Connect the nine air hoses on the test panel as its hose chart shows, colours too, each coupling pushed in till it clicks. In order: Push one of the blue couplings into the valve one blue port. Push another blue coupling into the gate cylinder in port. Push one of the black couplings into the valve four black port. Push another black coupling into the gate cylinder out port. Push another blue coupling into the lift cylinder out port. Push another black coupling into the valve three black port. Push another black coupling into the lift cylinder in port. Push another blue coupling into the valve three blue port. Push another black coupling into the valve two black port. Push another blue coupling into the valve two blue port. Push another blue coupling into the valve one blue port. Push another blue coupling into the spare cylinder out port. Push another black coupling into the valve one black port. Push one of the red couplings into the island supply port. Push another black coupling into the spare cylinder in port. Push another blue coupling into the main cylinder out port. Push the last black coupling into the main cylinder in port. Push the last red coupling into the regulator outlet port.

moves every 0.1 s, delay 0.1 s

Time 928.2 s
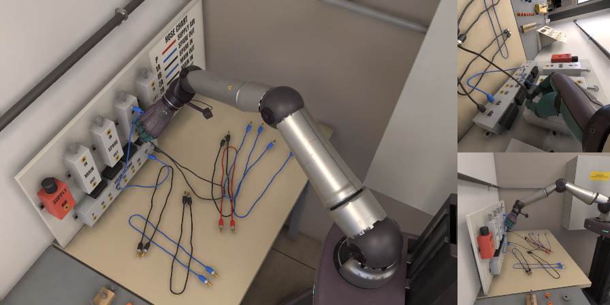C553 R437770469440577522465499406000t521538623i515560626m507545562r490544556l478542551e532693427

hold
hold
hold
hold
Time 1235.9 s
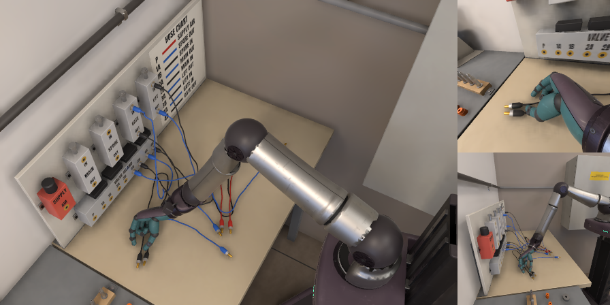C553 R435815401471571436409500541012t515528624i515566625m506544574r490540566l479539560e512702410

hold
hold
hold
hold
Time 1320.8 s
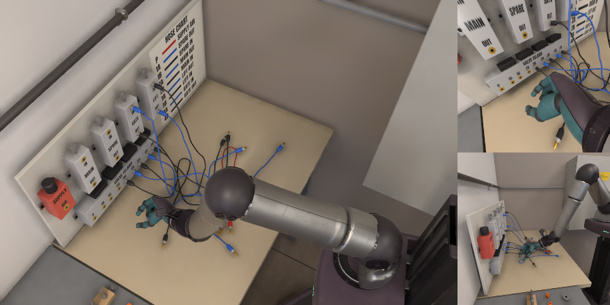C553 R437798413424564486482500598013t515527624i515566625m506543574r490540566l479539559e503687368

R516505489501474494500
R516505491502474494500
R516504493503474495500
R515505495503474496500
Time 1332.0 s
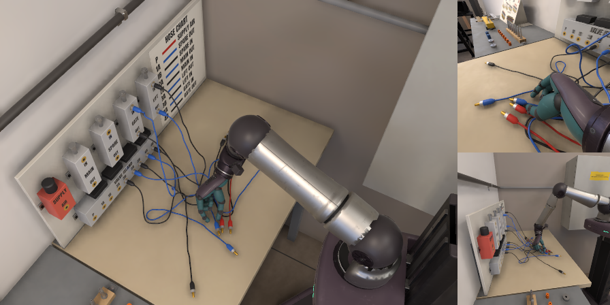C553 R488814423513581442403500478008t515530624i516563625m507543574r490540566l479539560e514702413

R502500486
R502499485
R503499485
R503499486
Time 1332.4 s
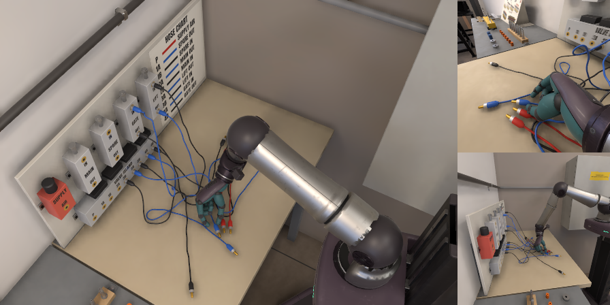C553 R488815419513581442403500478008t515530624i516563625m507543574r490540566l479539560e513701412

R503500489
hold
hold
hold
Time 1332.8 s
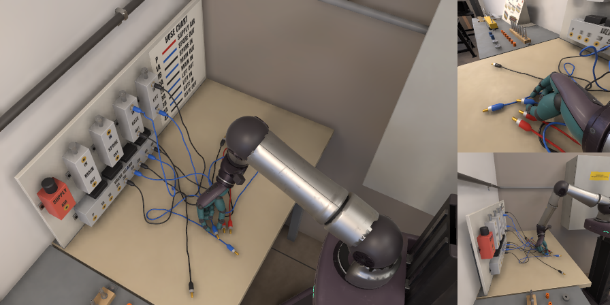C553 R489815416513581442403500478008t515530624i516563625m507543574r490540566l479539560e512700410

Ri499500500
hold
hold
hold
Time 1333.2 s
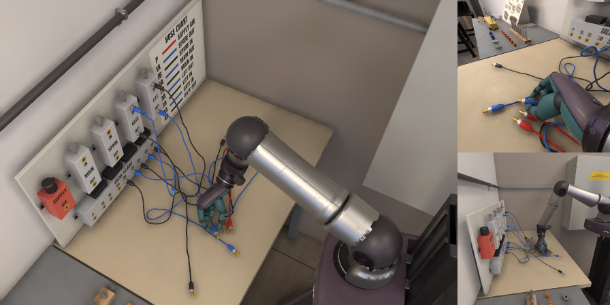C553 R489815415513581442403500478008t515530624i515563625m507543574r490540566l479539560e512700410

hold
hold
hold
Ri500501501
R501500499500498500500
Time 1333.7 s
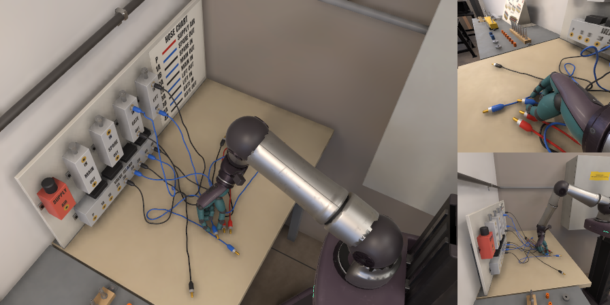C553 R489815415513581442403500478008t515530624i515563625m507543574r490540566l479539560e512700410

R502499498501494500500
R502500495500490500500i499501500
R502500492499488499500
R502500492498489499500
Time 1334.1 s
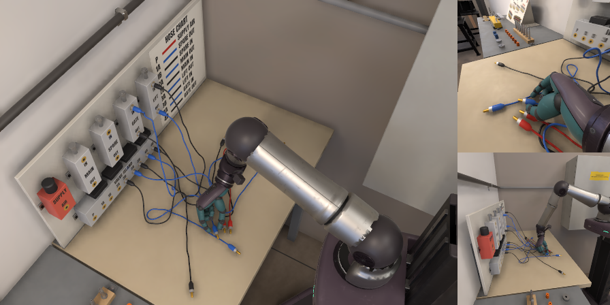C553 R489814415516581443404500472008t515530624i515563626m507543574r490540566l479539560e512700410

hold
hold
R501500498500498500500
hold
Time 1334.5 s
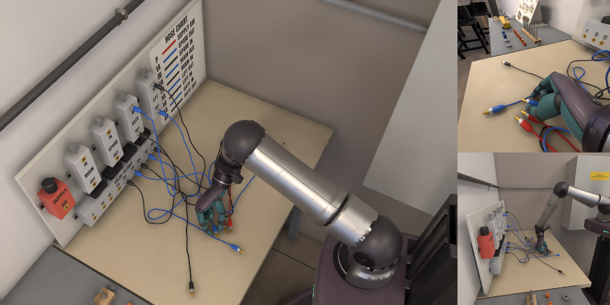C553 R490814413522580444407500465008t515530624i515563626m507543574r490540566l479539560e511701409

R501500499
hold
hold
hold
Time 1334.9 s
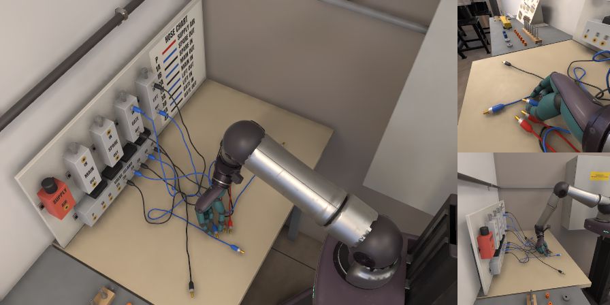C553 R490815413522580444407500464008t515530624i515563626m507543574r490540566l479539560e511701409

hold
hold
Ri500500499
hold
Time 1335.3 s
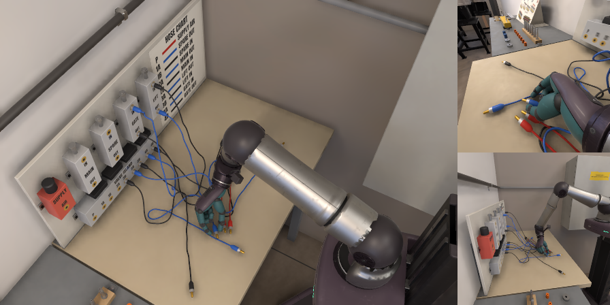C553 R490815413522580444407500464008t515530624i515563626m507543574r490540566l479539560e511701409

R501500499500501500500t500504500i501495500
R501501500500505500500i500497501
R502501501500508500500i500497500
R502501501500508500500t500503500i501494500
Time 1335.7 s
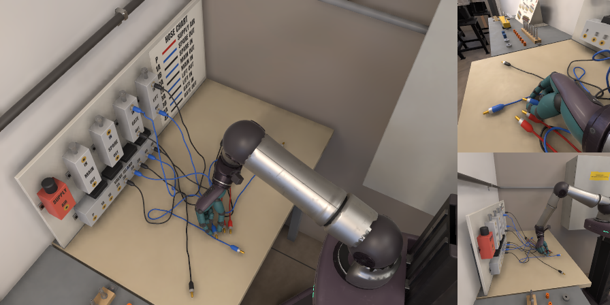C553 R490815413521580443406500466004t515533624i516561626m507543574r490540566l479539560e511701409

Rt499501500i500496500
Rt500503499i501495498r500500499l500500499
Rt500507497i501491496m500500498r500500497l500500497
Rt501511496i502488495m500500497l501500497
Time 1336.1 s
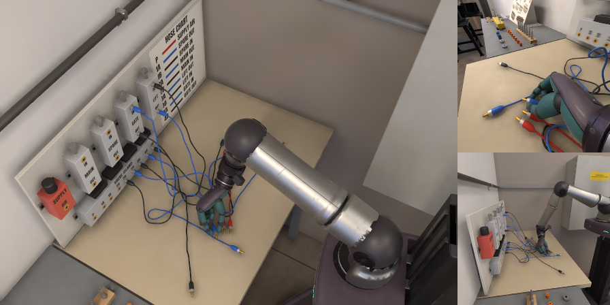C553 R490815413517580442404500471002t515534624i516558626m507543574r490540566l479539560e511701409

Rt501510497i502490497m500500497r500500497
Rt500506498i501494498m500500497r500500497l501501497
Rt500504499i500497499m500500497r500500497
Rm500500497r500500497l500500498
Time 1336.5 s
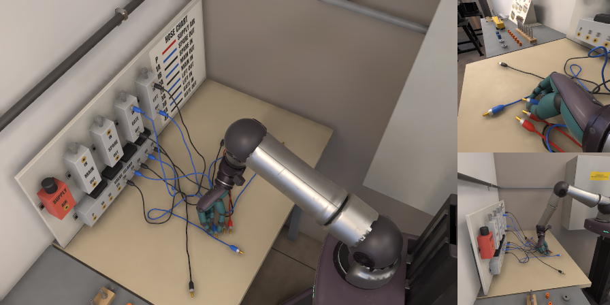C553 R490815414517580442404500472002t516534624i516558625m507544570r490540562l479540556e511701409

Rm500500497r500501498l500501498
R501500500t500505499i501494498
Rt500504500i501496499m500501498l500501499
Rt500504499r499501499
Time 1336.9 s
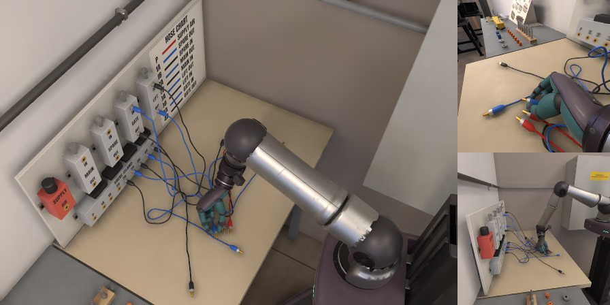C553 R490815414517580442404500472002t516534624i516558625m507544567r491541559l479541553e511701409

Ri501495499
Rt500506498i501493498
Rt500507498i501492497m500500499r500501499l500500499
Rt500508498i501491497m500500498r500501498
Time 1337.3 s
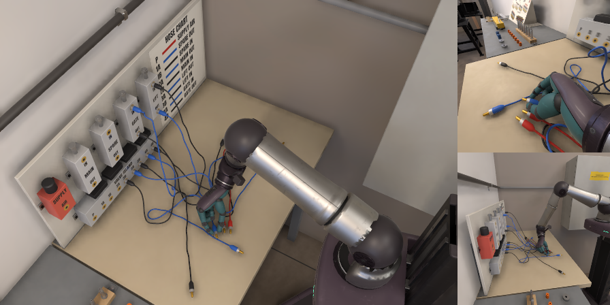C553 R490815414517580442404500472003t516534624i516558625m507545566r490542559l479541553e512701409

R500495500500502500500t500510497i501490496l500501498
R499489500500506500500t500512496i502489496m500500498r500501498
R497485500499512500500t500509497i501492497
R495485499499519500500t500505499i500496499
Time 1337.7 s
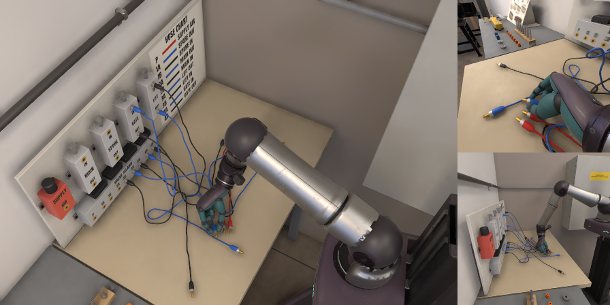C553 R490813414516580442403500474002t515534624i516557625m507545563r490543557l478542551e512700409

R494489499499523500500t501504499m500500501r500500501l501499501
R493493500499526500500m500500502
R492497500499526500500r500499502l501499502
R492499500500527501500t501505499
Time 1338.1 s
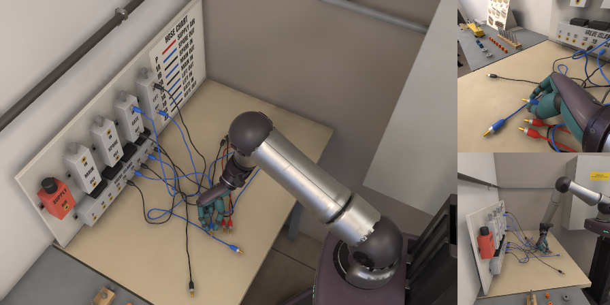C553 R487810414502579439400500498003t515534624i516558625m507545564r490543557l479541552e514694409

R492500499500527500500
R493501499500527500500
R494502499500525500500
R494504499500523500500
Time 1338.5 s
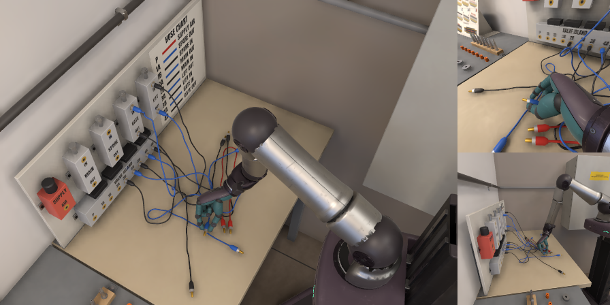C553 R484810414484579441404500526003t515534624i516558625m507545565r490542559l479541553e516690409

R495505499500520500500
R496507499500516500500
R498506499
hold
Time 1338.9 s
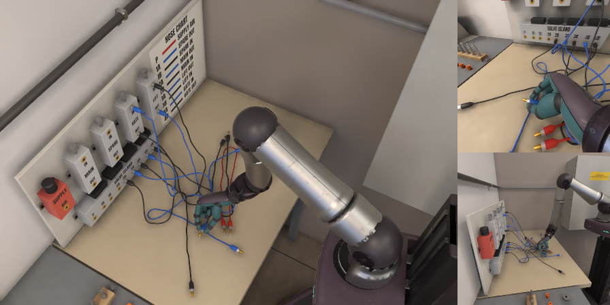C553 R481812414472579445411500546003t515534624i516558625m507545565r490542559l479541553e516689408

Rm499500501
R501500500500501500500
hold
hold
R500500499500503500500
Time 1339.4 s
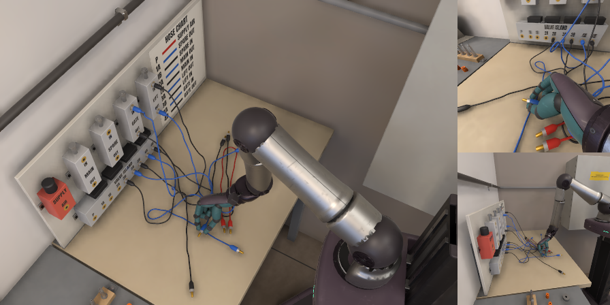C553 R481813414471579446412500548003t515534624i516558625m506545566r490542559l479541553e516690408

R500501498501506500500
R500503498
R501503498
hold
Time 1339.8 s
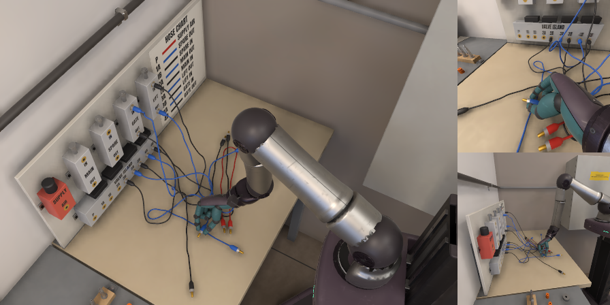C553 R481814413468579448415500552003t515534624i516558625m506545566r490542559l479541553e515690408

hold
hold
hold
Rt501504499i501496499
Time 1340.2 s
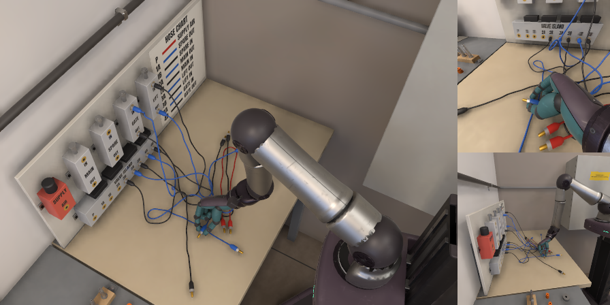C553 R481814413468579448415500553003t515534624i516558625m506545566r490542559l479541553e515690408

R501500500t500502500i500498500
Rt500499500i500501500
Rt500498500i500502500
R500500500
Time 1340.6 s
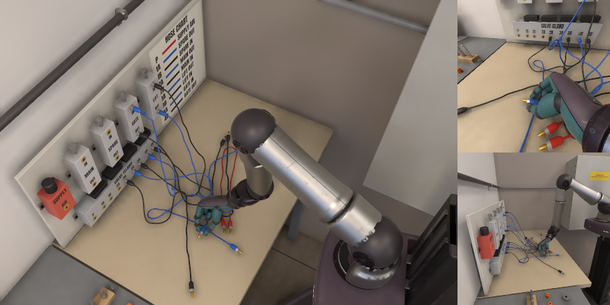C553 R481814413468579448415500553004t515533624i516559626m506545566r490542559l479541553e515691408

hold
Rm500499502r500499502l500500501
R501501499i499501500m500500502
R501502499m500500501
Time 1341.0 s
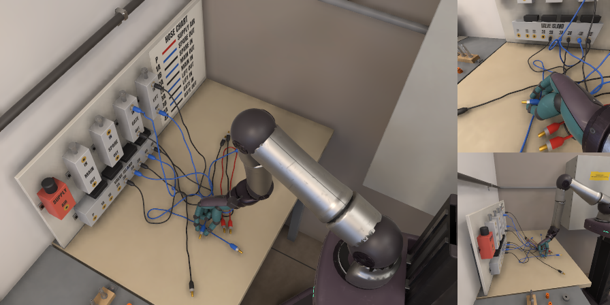C553 R481814413468579448415500553006t515532624i516561626m506544567r490541560l479541554e515691408

Rl500499501
R501501500
R501501500
hold
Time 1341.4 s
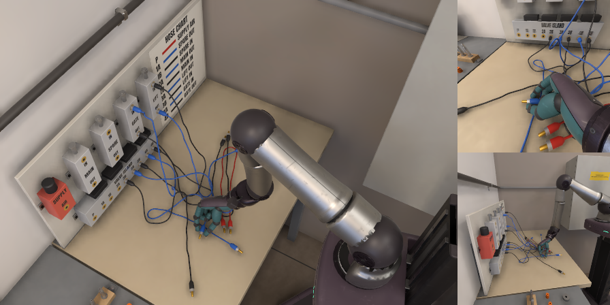C553 R481815413468579448415500553006t515532624i515561626m506544567r490541560l478540555e515691408

Rt500501500
Rt499501500
hold
hold
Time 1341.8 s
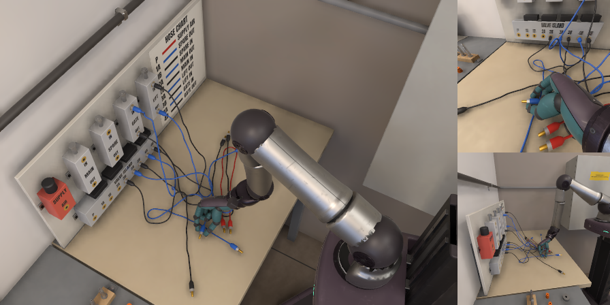C553 R481815413468579448415500553006t516532624i515561626m506544567r490541561l478540555e515691408

hold
Rt499505500i501495500m500499507r500499506l501499505
hold
Rt499503500i500494500
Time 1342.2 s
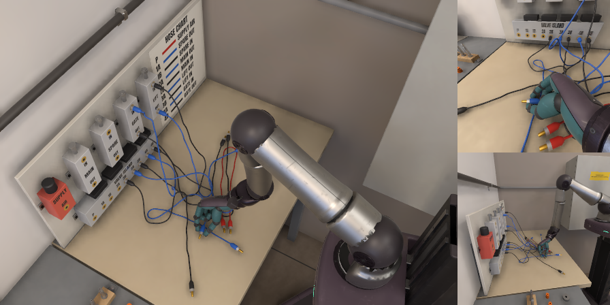C553 R481815413468579448415500553004t516533625i516560626m506543571r490540564l479539557e515691408

Rt499505498i500495498m500500501r500500501
Rt500509497i501491497m500500498r500500498l500501498
Rt500514495i502488495m500500497r500500497l501500497
Ri502489496m500500497r500500497l501500497
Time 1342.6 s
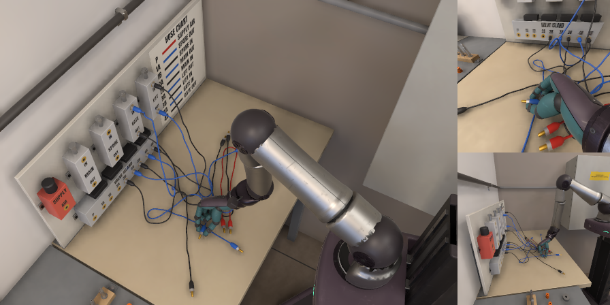C553 R481815413468579448415500553003t516533625i516558626m506543573r490540565l479539558e515691408

Rt500514496i502488496m500500497r500500497l501500497
Rm500500497r500500497
Rm500500497r500500497l500500498
Rm500500497r500500497l500500498
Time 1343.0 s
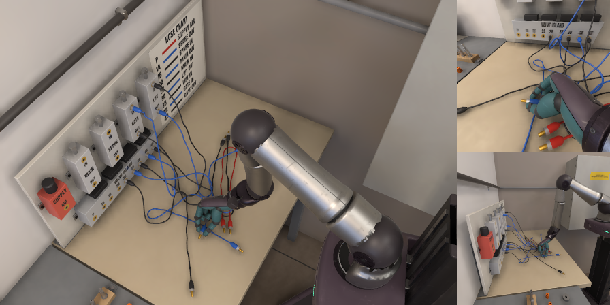C553 R481815413468579448415500553002t516534625i516557626m506544569r490540561l479539555e515691408

hold
Rm500500497r500501497l500501498
hold
Rm500500497
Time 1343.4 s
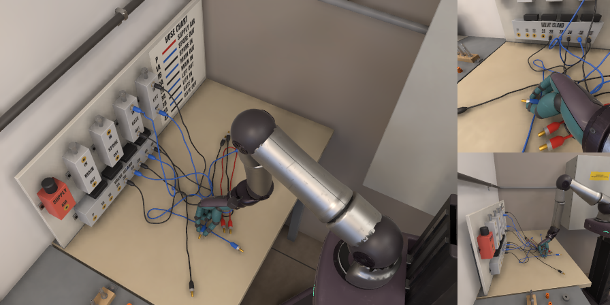C553 R481815413468579448415500553002t516534625i516557626m506544566r491540558l479540553e515691408

Rr499501499l500501499
hold
Rm500501498r499501499l500501499
hold
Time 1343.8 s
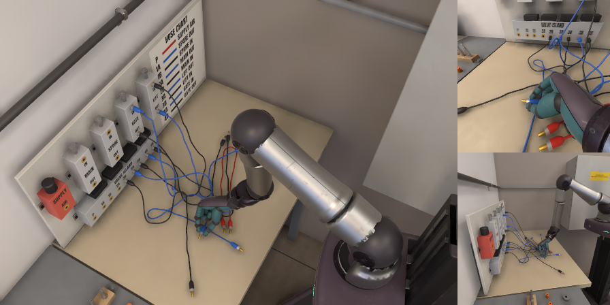C553 R481815413468579448415500553002t516534625i516557626m506544564r490541557l478541552e515691408

hold
Rr500502499
hold
hold
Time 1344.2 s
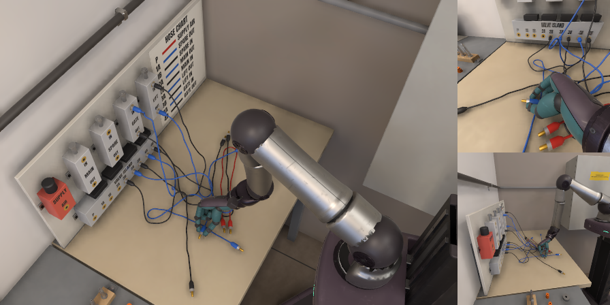C553 R481815413468579448415500553002t516534625i516558626m506545562r490542556l478541551e515691408

hold
hold
hold
hold
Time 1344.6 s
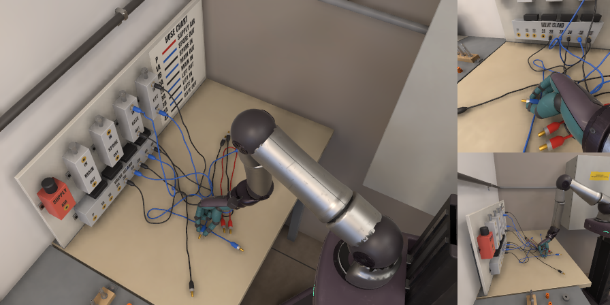C553 R481815413468579448415500553002t516534625i516557626m506545562r490543556l478541551e515691408

hold
hold
hold
hold
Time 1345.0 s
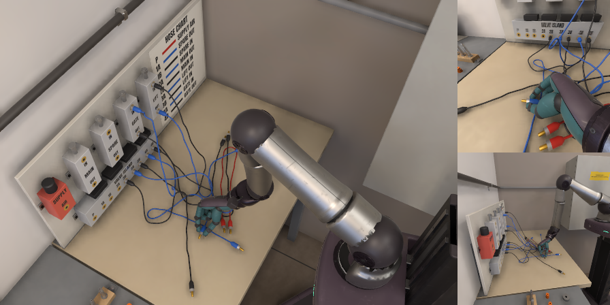C553 R481815413468579448415500553002t516534625i516557626m506545562r490543556l478541551e515691408

hold
hold
hold
hold
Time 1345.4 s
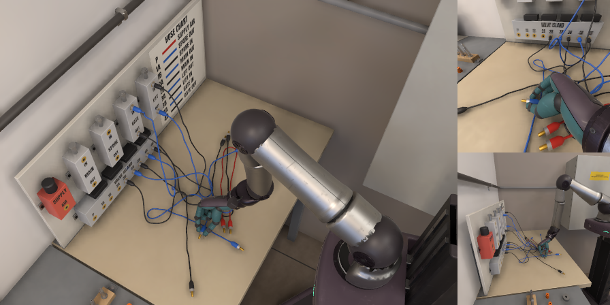C553 R481815413468579448415500553002t516534625i516557626m506545562r490543556l478541551e515691408

hold
hold
hold
hold
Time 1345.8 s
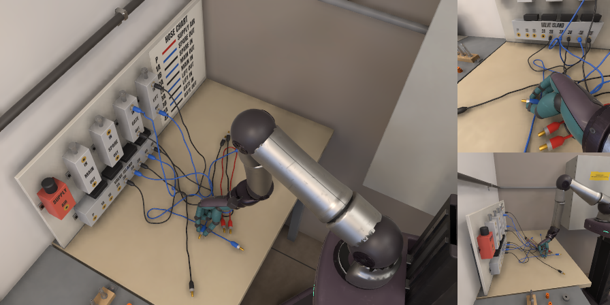C553 R481815413468579448415500553002t516534625i516557626m506545562r490543556l478541551e515691408

hold
hold
hold
hold
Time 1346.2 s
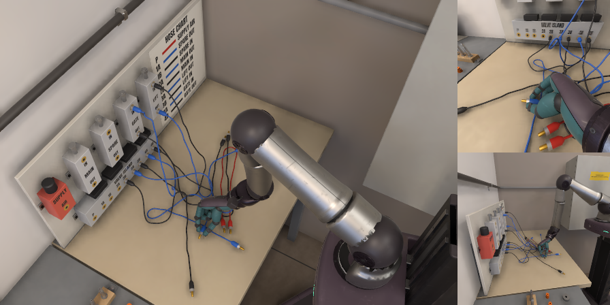C553 R481815413468579448415500553002t516534625i516557626m506545562r490543556l478541551e515691408

hold
hold
hold
hold
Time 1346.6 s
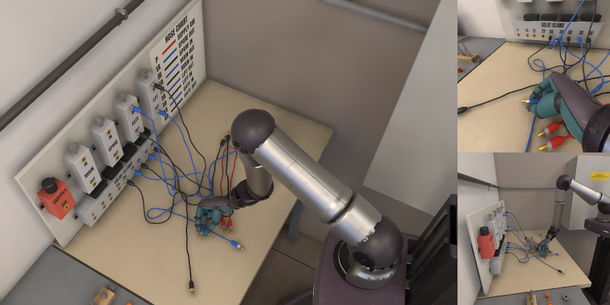C553 R481815413468579448415500553002t516534625i516557626m506545562r490543556l478541551e515691408

hold
hold
hold
hold
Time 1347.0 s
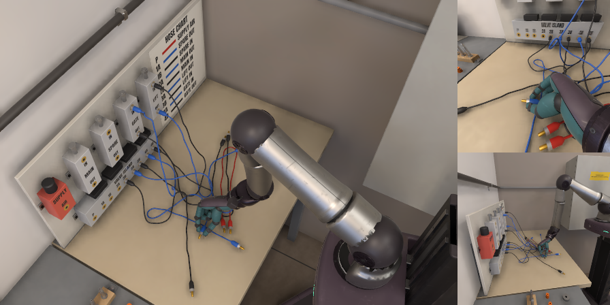C553 R481815413468579448415500553002t516534625i516557626m506545562r490543556l478541551e515691408

hold
hold
hold
hold
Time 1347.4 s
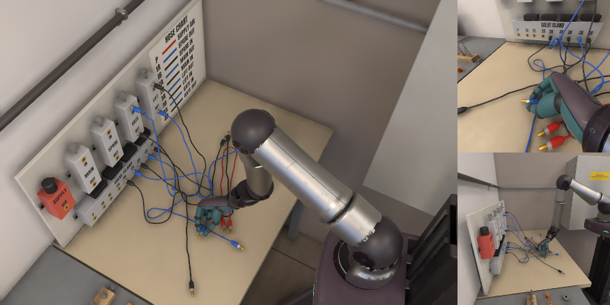C553 R481815413468579448415500553002t516534625i516557626m506545562r490543556l478541551e515691408

hold
hold
hold
hold
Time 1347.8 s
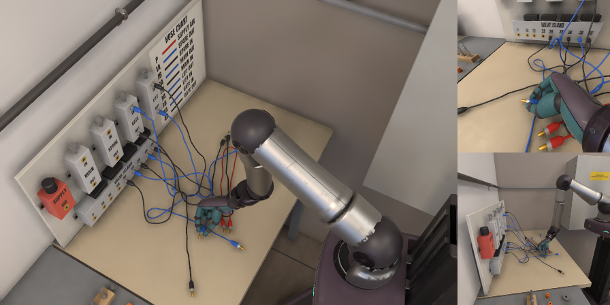C553 R481815413468579448415500553002t516534625i516557626m506545562r490543556l478541551e515691408

hold
hold
hold
hold
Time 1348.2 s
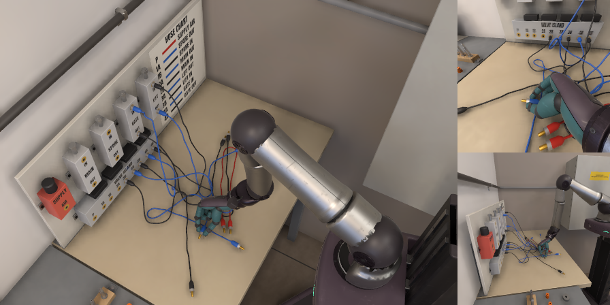C553 R481815413468579448415500553002t516534625i516557626m506545562r490543556l478541551e515691408

hold
hold
hold
hold
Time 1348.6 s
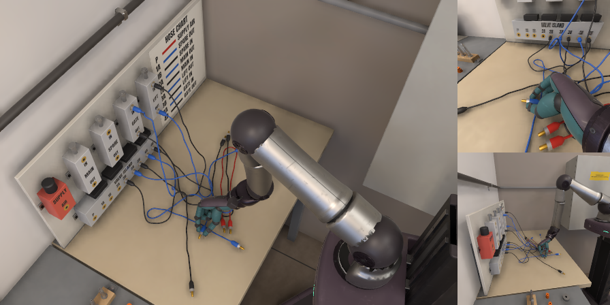C553 R481815413468579448415500553002t516534625i516558626m506545562r490543556l478541551e515691408

hold
hold
hold
hold
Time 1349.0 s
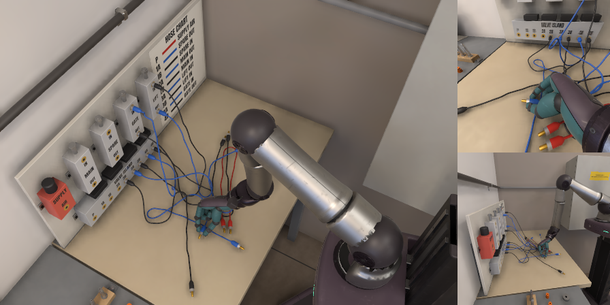C553 R481815413468579448415500553002t516534625i516558626m506545562r490543556l478541551e515691408

hold
hold
hold
hold
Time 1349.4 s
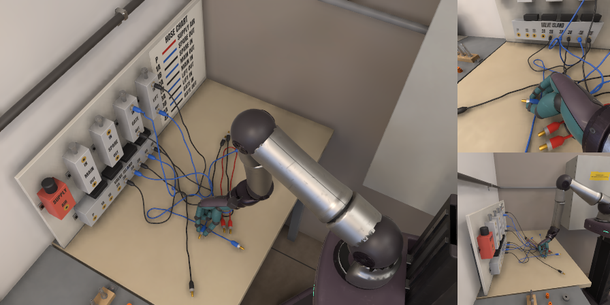C553 R481815413468579448415500553002t516534625i516558626m506545562r490543556l478541551e515691408

hold
hold
hold
hold
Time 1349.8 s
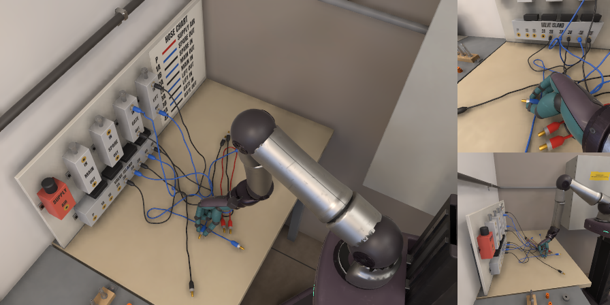C553 R481815413468579448415500553002t516534625i516558626m506545562r490543556l478541551e515691408

hold
hold
hold
hold
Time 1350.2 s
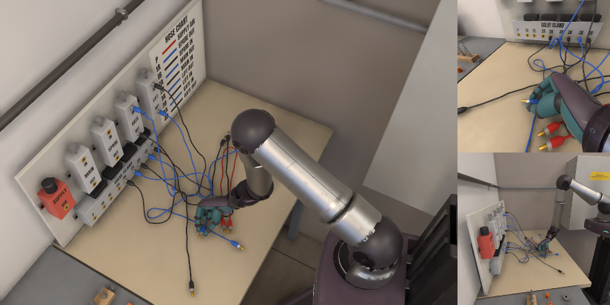C553 R481815413468579448415500553002t516534625i516558626m506545562r490543556l478541551e515691408

hold
hold
hold
hold
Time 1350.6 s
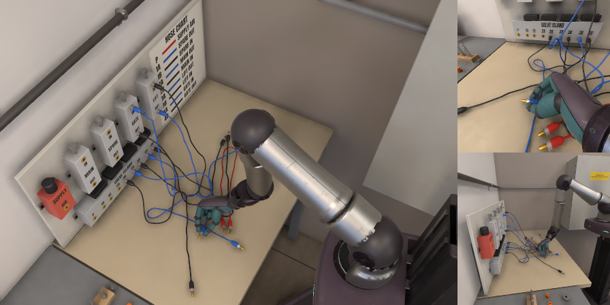C553 R481815413468579448415500553002t516534625i516558626m506545562r490543556l478541551e515691408

hold
hold
hold
hold
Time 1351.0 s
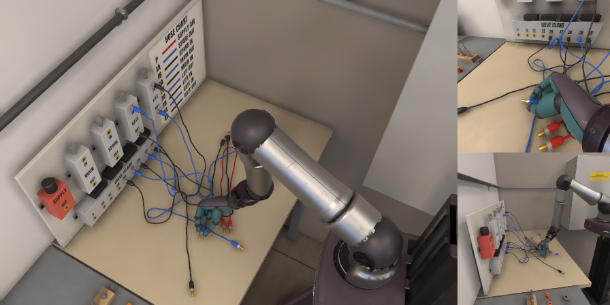C553 R481815413468579448415500553002t516534625i516558626m506545562r490543556l478541551e515691408

hold
hold
hold
hold
